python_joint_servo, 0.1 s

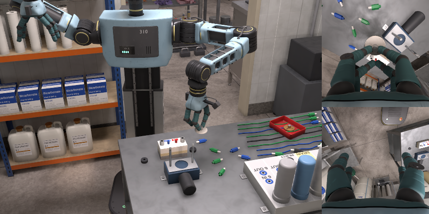R joints 167 58 -130 96 -52 116 123, 363 -330 490, 0 0 -100, 0 100 0, 112, tips 19 -66 131, 19 66 131, -19 66 131, -19 -66 131. L joints 99 56 -103 102 -86 85 8, 477 252 181, -1 0 -100, 80 -61 -1, 9, tips 18 12 131, 19 -13 131, -19 -6 128, -19 7 128. Torso joints 772. Base. Camera 1599 171 908, -86 -4 -50, -3 100 -2
right.servo_j([2.910, 1.018, -2.263, 1.683, -0.900, 2.016, 2.153])
right.gripper.move(0.112)
right.move_thumb(0.019, -0.066, 0.131)
right.move_index(0.019, 0.066, 0.131)
right.move_middle(-0.019, 0.066, 0.131)
right.move_ring(-0.019, -0.066, 0.131)
left.servo_j([1.730, 0.974, -1.791, 1.783, -1.497, 1.478, 0.145])
left.gripper.move(0.009)
left.move_thumb(0.018, 0.012, 0.131)
left.move_index(0.019, -0.013, 0.131)
left.move_middle(-0.019, -0.006, 0.128)
left.move_ring(-0.019, 0.007, 0.128)
torso.move(0.772)
base.move(0.000, 0.000, 0.000)

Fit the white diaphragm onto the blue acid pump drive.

right.servo_j([2.911, 1.012, -2.261, 1.672, -0.895, 2.022, 2.150])
left.servo_j([1.707, 0.707, -1.785, 1.522, -1.461, 1.449, -0.020])
left.gripper.move(0.000)
left.move_thumb(0.018, 0.003, 0.128)
left.move_index(0.019, 0.000, 0.125)
left.move_middle(-0.019, -0.002, 0.126)
left.move_ring(-0.019, 0.002, 0.126)
torso.move(0.769)
